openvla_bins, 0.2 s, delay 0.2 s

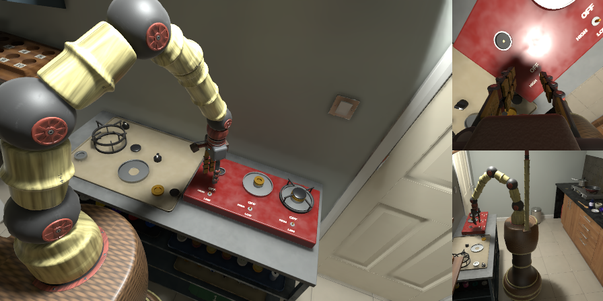R -57 93 1029, -12 72 69, 42 66 -62, 51. Base. Camera 912, 14 -72 -68

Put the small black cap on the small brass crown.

92 134 129 124 153 154 99 128 128 128
